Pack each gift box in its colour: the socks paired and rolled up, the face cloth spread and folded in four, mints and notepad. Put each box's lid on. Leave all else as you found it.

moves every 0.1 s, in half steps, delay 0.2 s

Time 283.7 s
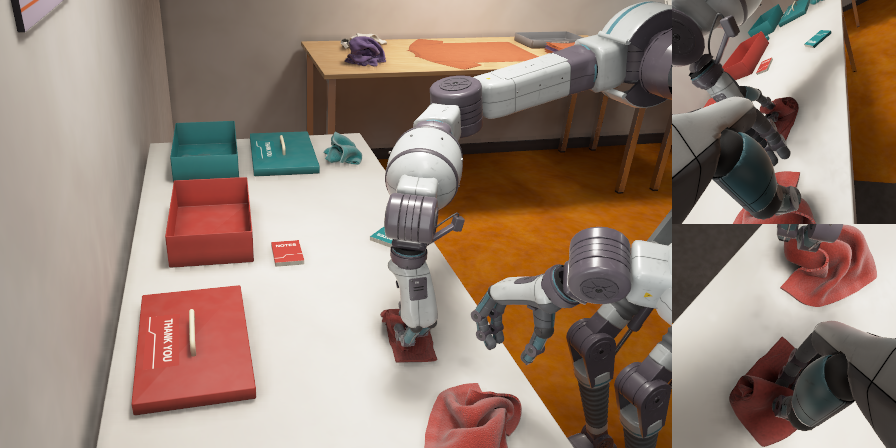C528 R540682498487582556518558420005t522546652i530571654m506571654e572602592 L581666460500600500568500427041t522473653i529411655m506411654e705613414

R502500496502500500500t500508498i500495499m500498499
R502500496t499500500i500500501m500502500
R502500496t499495501i500504501m500504501
R500502496i500503500m500503501
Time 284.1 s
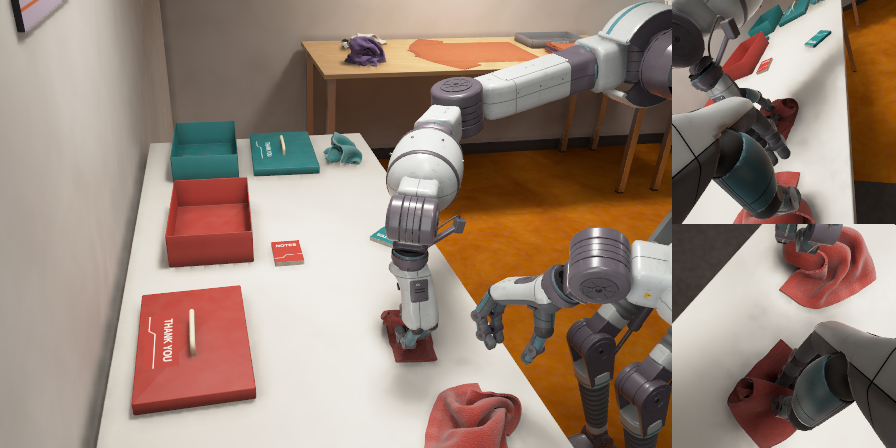C528 R540682497487582556518558421005t522546652i530571654m506571654e572603590 L581666460500600500568500427041t522473653i529411655m506411654e705613414

R500502496502500500500t499493501i500506500m500505501
R500500496t500497500i500501500m500501500
R502498496496500500500t500496500i500503500m500504500
R502498496490500499500t501500500i500500499m500501500
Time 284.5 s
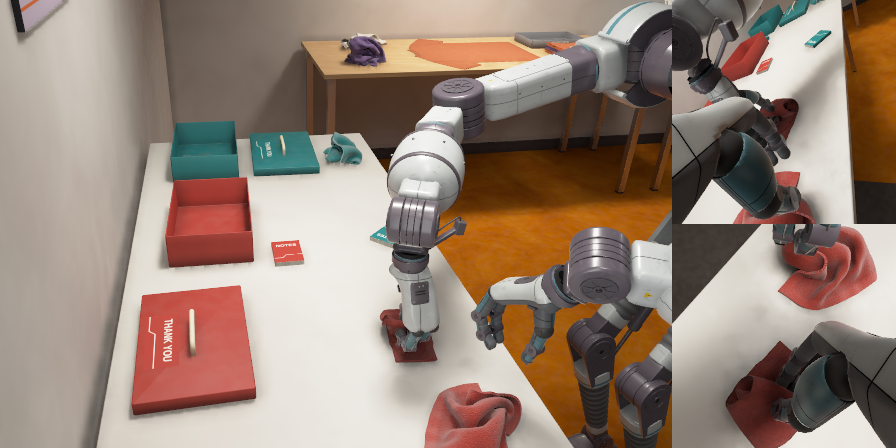C528 R540682496487581557518559421014t521541653i530575655m505575655e573603589 L581666460500600500568500427041t522473653i529411655m506411654e705613414

R502500496488500497500t500497500i500504500m500504500
R500500496486500497500t500499500i500501500m500501500
R502500496486500497500t500496500i500504501m500504500
R502500496488500495500t500499500i500501500m500501500
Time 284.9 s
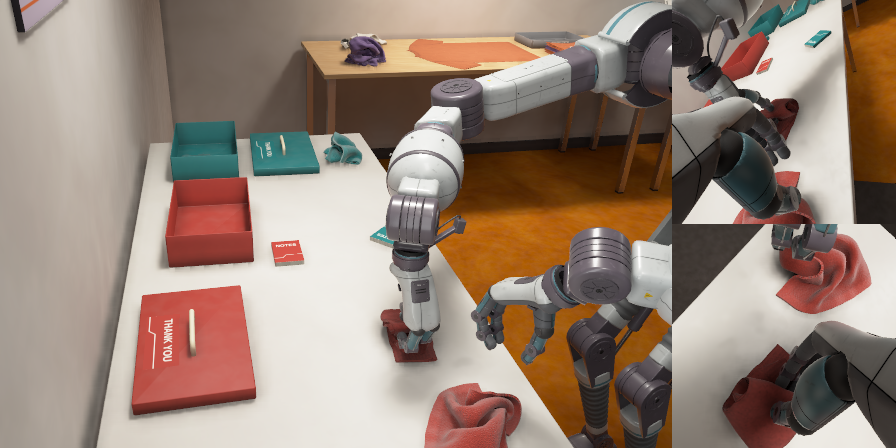C528 R541682495488585552519553417021t521537653i530579654m505579655e572604593 L581666460500600500568500427041t522473653i529411655m506411654e705613414

R502500496488500495500t500496500i500504500m500504500
R501498494486500497500t500499500i500501500m501500500e496504522
R502500496486500497500t500496500i500504500m500504500
R500498498486500497500t500499500i500501500m500501500
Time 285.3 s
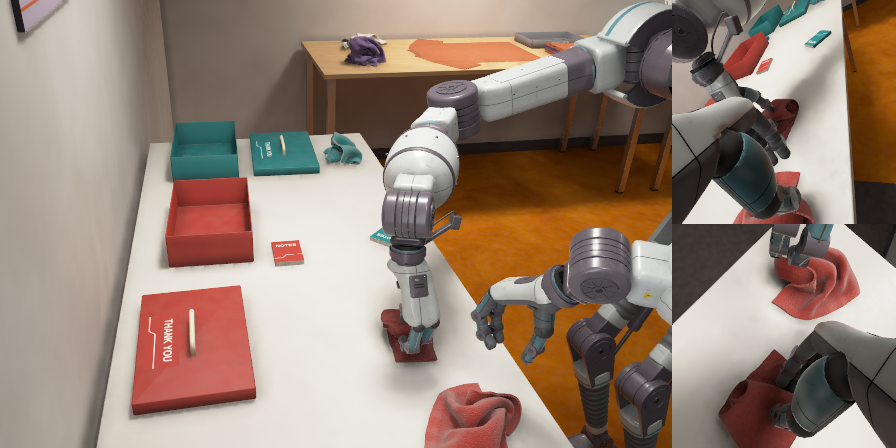C528 R541682493490589544520545413026t521535653i530581655m505581655e571606596 L581666460500600500568500427041t522473653i529411655m506411654e705613414

R500494504481500494500t500496500i500504500m500504500
R497480510475500492500t500499500i500501500m500501500
R495476516473500492500t500496500i500504500m500504500
R497478516471500493500t501499500i500501500m500501500
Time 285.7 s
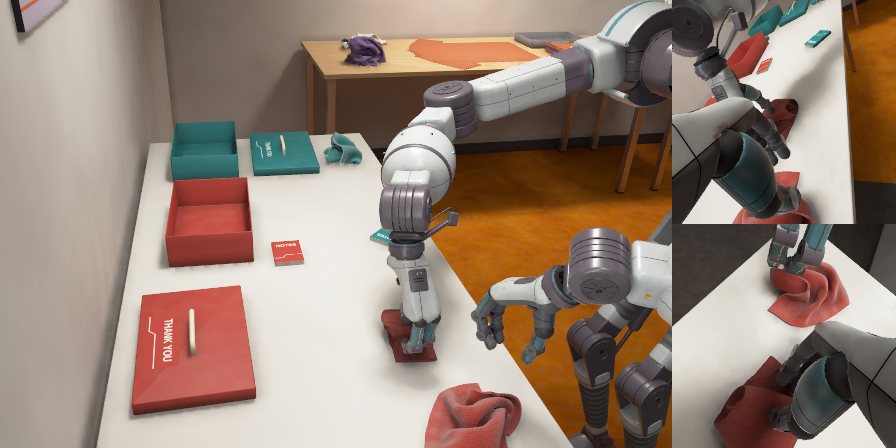C528 R541681492492594533521534408032t521532653i530584655m506584655e570608603 L581666460500600500568500427041t522473653i529411655m506411654e705613414

R497478514471500493500t501496500i500504500m500504500
R497478514471500493500t500499500i500501500m500501500e500522562
R495478514473500492500t500496500i500504500m500504500
R497480514475500494500t500493500i500506500m500506500
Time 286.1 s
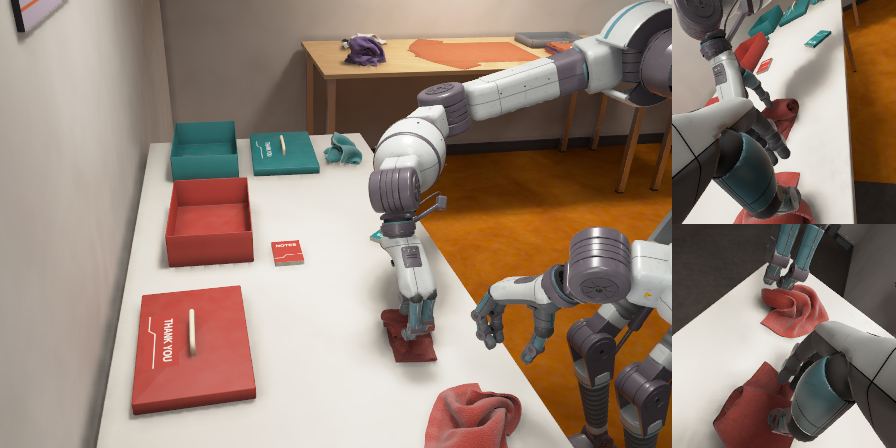C528 R541676495497599513523513403037t521529653i530587655m506587655e570613617 L581666460500600500568500427041t522473653i529411655m506411654e705612414

R499488510484500495500t500490500i500509500m500509500
hold
hold
hold
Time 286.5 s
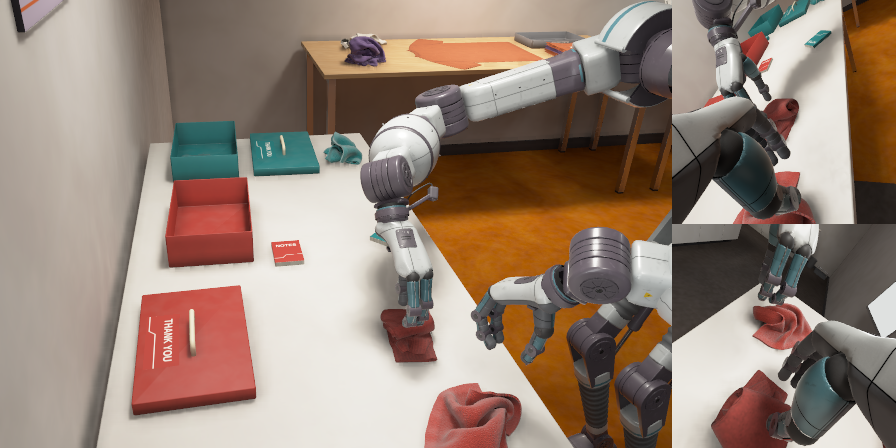C528 R540672497501600495523495403051t521522653i530594655m506594655e570617628 L581666460500600500568500427041t522473653i529411655m506411654e705613414

hold
R500500500
hold
hold
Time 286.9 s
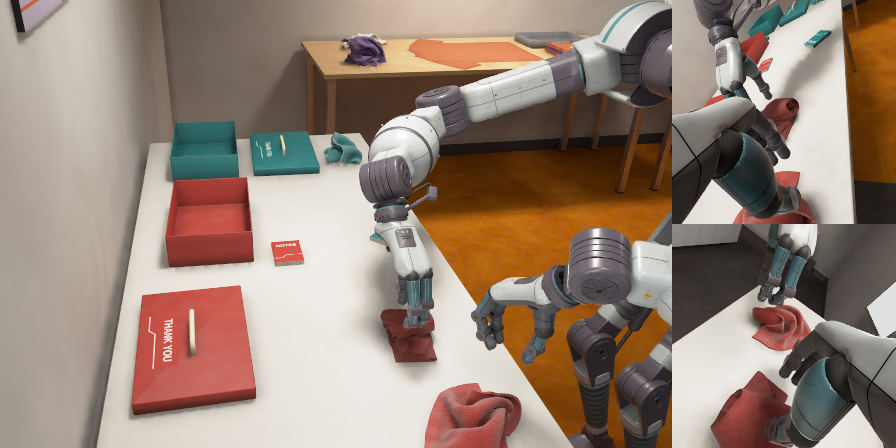C528 R540672497501600495523495403059t521518653i530597655m506598655e571618628 L581666460500600500568500427041t522473653i529411655m506411654e705613414

hold
hold
R501502512496510500500 L501496488500490498500
R500502524490518501500 L504492476498482496500
R501502532488522499500 L505490471498482496500
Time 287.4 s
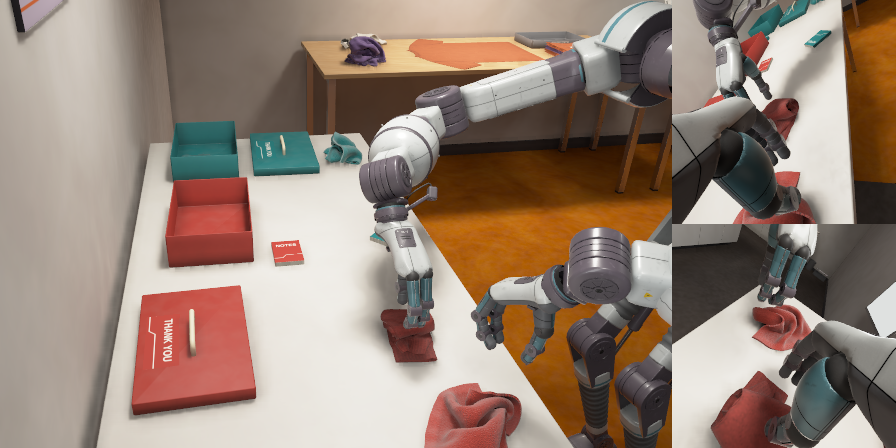C528 R540672497501600495522495403059t521518653i530597655m506598655e571618628 L581666459500600500569500427041t522473653i529411655m506411654e705613414

R501502530488522499500 L503492472498482496500
R501506528490522499500t500499500i500501500m500501500 L503492468499480494500
R500504526490522499500e509506557 L503492468499480494500
R501504528488522499500 L503494470498482496500
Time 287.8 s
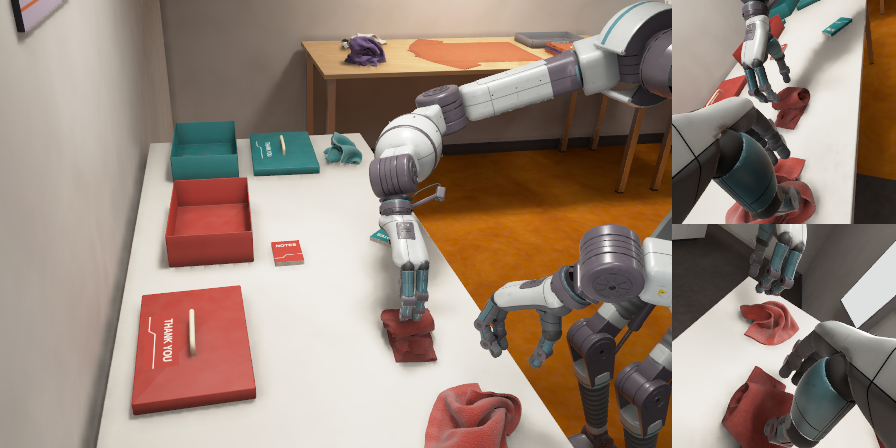C528 R540672503500599487506487401059t521518653i530597655m506598655e572620640 L582664453504600499578496438041t522473653i529411655m506411654e708610413

R501504530488522501500 L503494472498482496500
R503504530490522501500 L503490470497482494500
R502504526490520501500 L505490469497482494500
R501514516486512501500 L505492469498480496500
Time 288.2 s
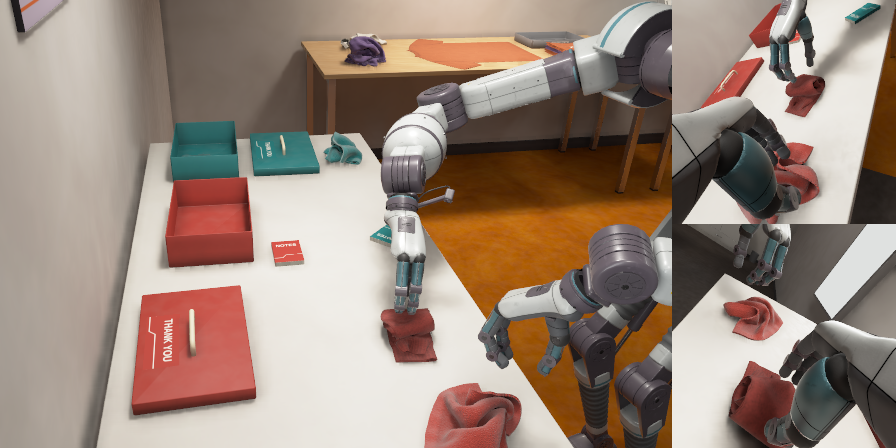C528 R540673510497598478487478403061t521518653i530598655m506599655e576623655 L583662445508600499587492451041t522473653i529411655m506411654e710608412

R501522508482504502500m500499500 L503492470500480496500
R500528504480500504500t500501500 L501492470499482494500
R500528504480500504500i500499500 L503492470497482494500
R500528504482500504500 L503494470498482496500
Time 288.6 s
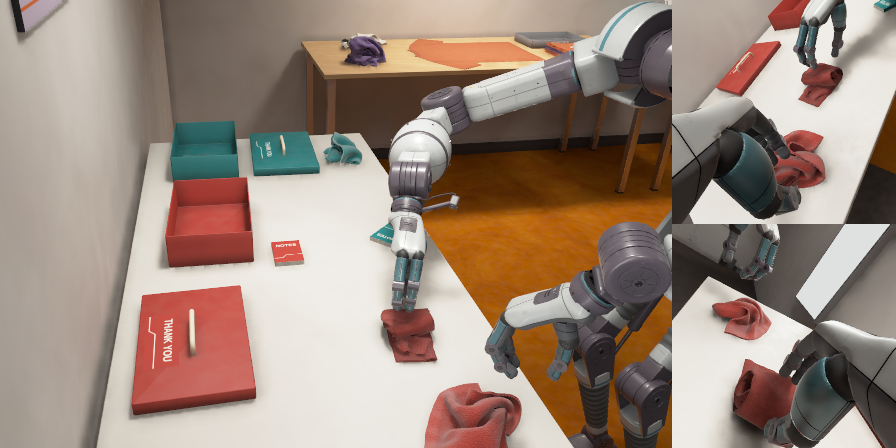C528 R541676511494595469482468407061t521518653i530598655m506598655e579627660 L584660440512599500592489463041t522473653i529411655m506411654e712606412

R500526502482500504500 L505494469498480496500
R502526502480500504500 L505492467497480494500e502486498
R502524502482500502500t500502500i500498500m500498500 L503492468497482494500e500486498
R500518502i500499500m500499500 L501492470498482496500
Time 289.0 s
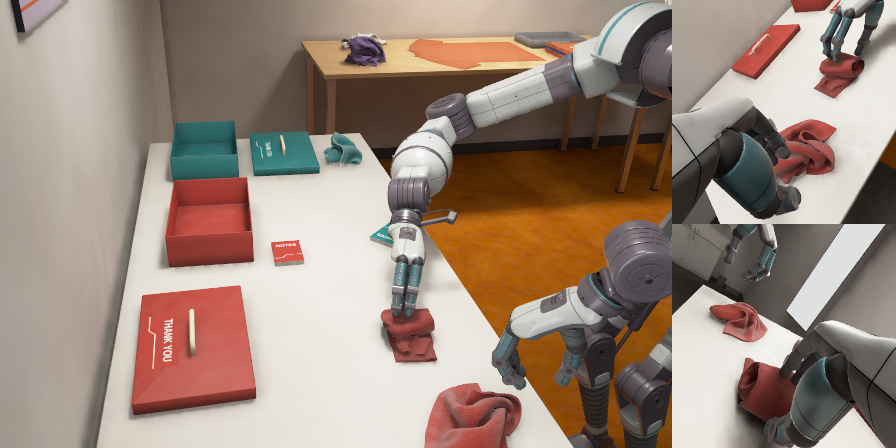C528 R540682512491589456483455412059t521518653i530598655m506598655e584634664 L585659433515599500596485477041t522473653i529411655m506411654e713605411

R500512498t500506499i500496499m500498499 L503494472498482496500
R500510496502500500500t500509499i500493499m500496499 L503492470497482494500
R499510494504500500500t501513498i500490499m500494499 L501492468499482494500
R497508494504500500500i500492499m500494499 L501492468499480494500
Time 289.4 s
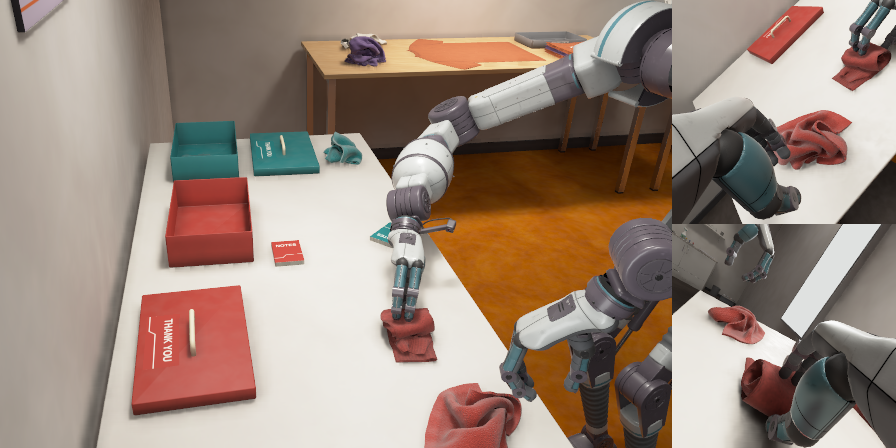C528 R540684512491587451483450415052t521524653i530595654m506596654e586636666 L586657426519598501598481491041t522473653i529411655m506411654e713602411

R497506494504500500500t501509499i500493499m500494499 L503492470498480496500
R500502496t500507499i500494499m500495499 L505490469498482496500
R502502496502500500500i500495500m500496500 L505490469498482496500
R500504498500500500500t500505499i500495500m500496500 L503492470497482494500
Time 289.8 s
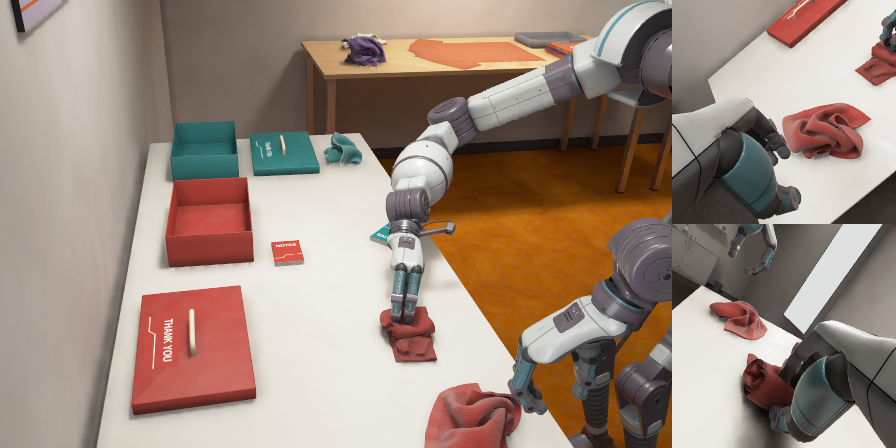C528 R540686511491588453483453414031t523536651i530585653m506588653e586636664 L586655419522597503597477505041t522473653i529411655m506411654e713601411

R500504498496500502500t500504500i500495500m500496500 L501494472497482494500
R500504498494500503500t500504500m500496500 L500496482
R500502498492500501500t500504500i500495499m500496500
R500500498492500501500t500505499i500495499m500496500
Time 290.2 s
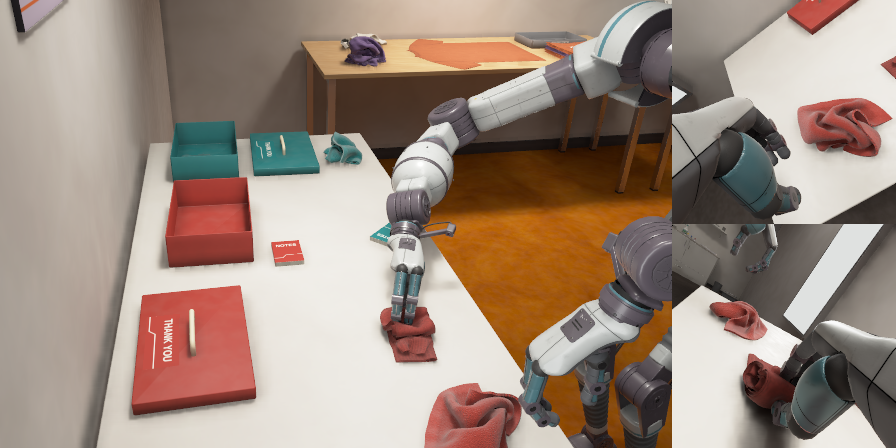C528 R540686510490587452483451414021t522541651i530580653m506584653e586637664 L587654413525597505595474518041t522473653i529411655m506411654e712601411

R500502498494500501500t500505499i500495499m500496500
R500504496494500501500i500495499m500496499
R500504496494500501500t500505499i500495499e504508500
R500504498492500501500m500497499e504510502 L500502500500498500500
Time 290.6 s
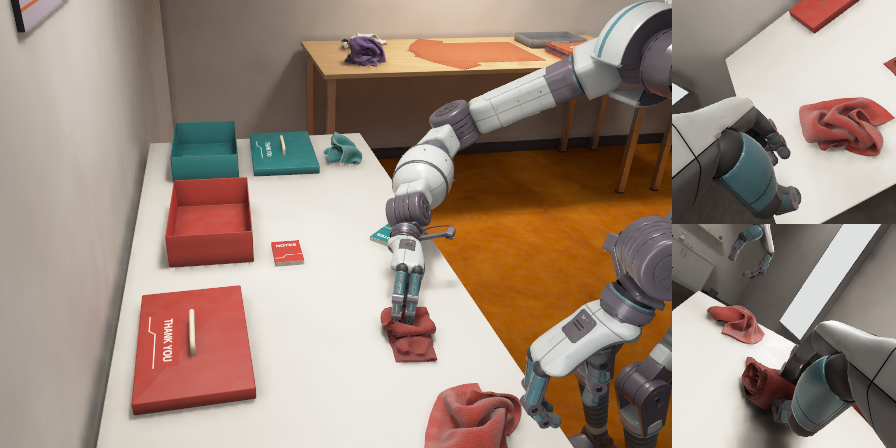C528 R540686510490585448484447417015t522544651i530578653m506580654e587639664 L587653413525597505595474518041t522473653i529411655m506411654e712601411

R500502498492500503500i500495499m500497500 L500500500
R500504498494500503500t501505499
R500502496494498501500i499494499m500497500
Rt501506499m500496499
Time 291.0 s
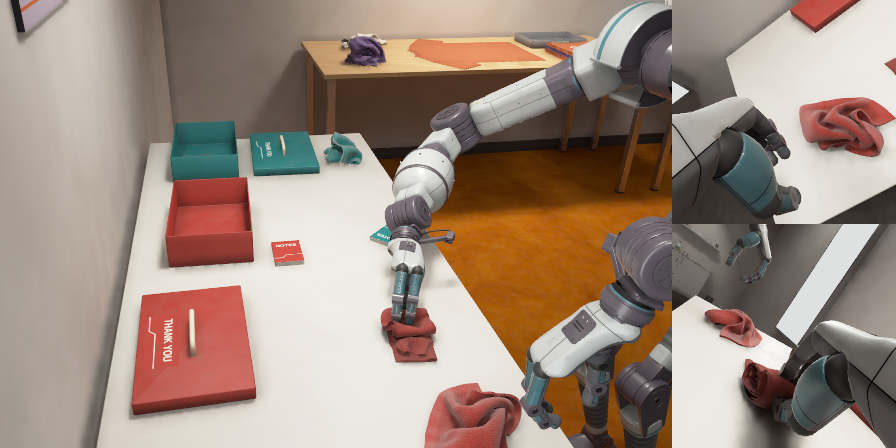C528 R540686509489582443484442420013t522544651i530577653m506579654e588641665 L587653413525597505595474519041t522473653i529411655m506411654e712601411

R500502498498500500500
Rt500506499i500493498
Rt500507498m500496499
hold
Ri500493498
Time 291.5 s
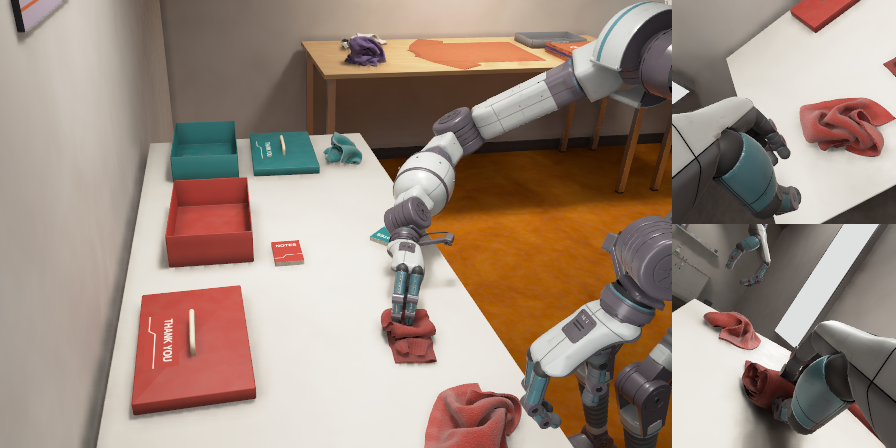C528 R540686509489580441485440421011t522545651i530576654m505577654e590644664 L587653413525597505595474519041t522473653i529411655m506411654e712601411

hold
hold
Rm501496499
hold
hold
Ri500492498
hold
hold
Rt500507498
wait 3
Rm500496498
hold
hold
Rm500496499
hold
hold
R501490494514498499500t501508498e475466490
R501478488526496496500e458446480
R497472486532494495500
R499478488532494495500i500492498
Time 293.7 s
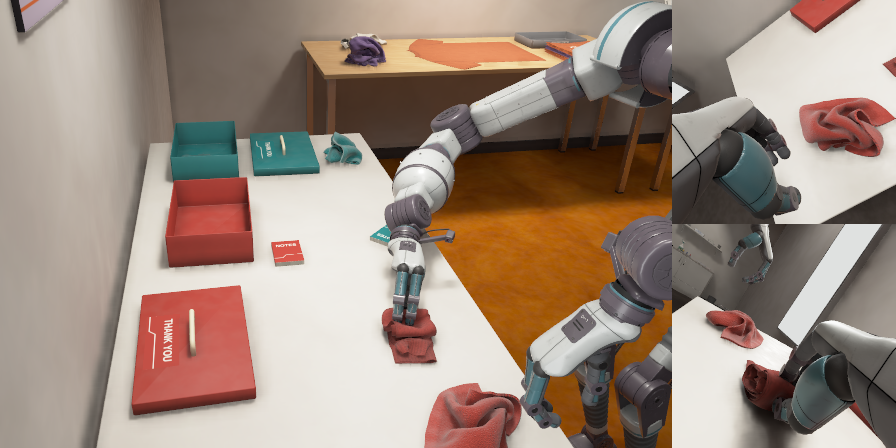C528 R540685508490584446485446417011t522545651i530576654m506576654e588641664 L587653413525597505595474519041t522473653i529411655m506411654e712601411

R497472484530494497500m500496499
R500478482528492497500t500509498
R500478482526492498500
R502478480526490498500t500510497i500492497m500496498
